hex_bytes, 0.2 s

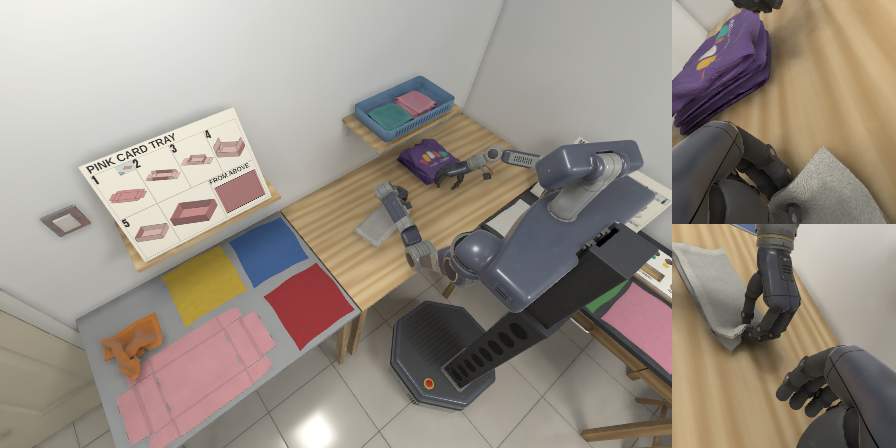R 512 1113 1009, -14 99 -2, -99 -14 10, 52, tips 15 13 124, 21 80 125, 4 81 125, -12 81 121, -28 83 109. L 312 1203 965, 6 100 5, -66 7 -75, 3, tips 16 -40 123, 21 -57 124, 4 -59 124, -13 -56 122, -28 -57 109. Base. Camera 1225, 2 81 58, 100 -2 0

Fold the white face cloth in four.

80080080080080080074F80080080080080080080080080080080080080080080080185771E85A8077F4FFF800800800800800800800800800800800800800800800800800800
